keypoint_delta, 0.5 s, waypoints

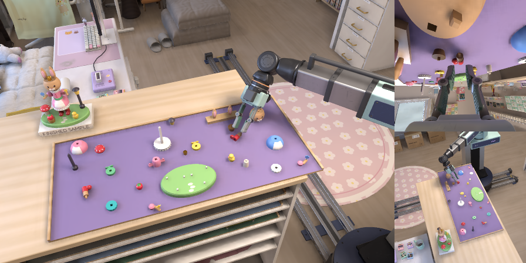R 118 773 783, -42 77 -48, 75 0 -67, 22. Base. Camera 1669, -3 71 70, 100 4 0

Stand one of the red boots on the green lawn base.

R501528501498496498498497498 B500500500
